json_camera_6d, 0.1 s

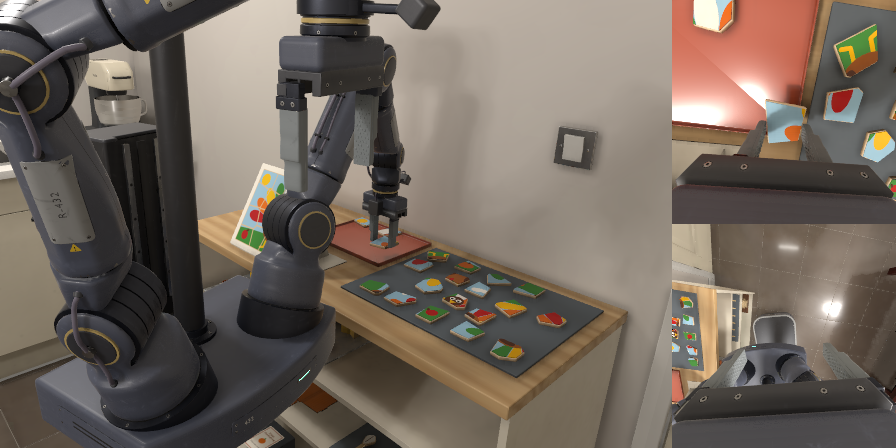R -3 -59 541, -2 94 35, -55 28 -79, 110. L 121 40 1410, -2 94 35, 70 26 -67, 50. Base. Camera 587, 2 -94 -35
{"right": {"position": [-0.003, -0.059, 0.541], "rotation": [0.836, 0.206, -0.508, -0.548, 0.282, -0.787], "gripper": 0.110}, "left": {"position": [0.121, 0.040, 1.410], "rotation": [0.716, -0.229, 0.659, 0.698, 0.260, -0.668], "gripper": 0.050}, "base": [0.000, 0.000, 0.000]}

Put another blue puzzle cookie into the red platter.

{"right": {"position": [-0.003, -0.059, 0.542], "rotation": [0.836, 0.205, -0.509, -0.548, 0.283, -0.787], "gripper": 0.110}, "left": {"position": [0.108, 0.021, 1.459], "rotation": [0.716, -0.232, 0.658, 0.697, 0.262, -0.667], "gripper": 0.046}, "base": [0.000, 0.000, 0.000]}
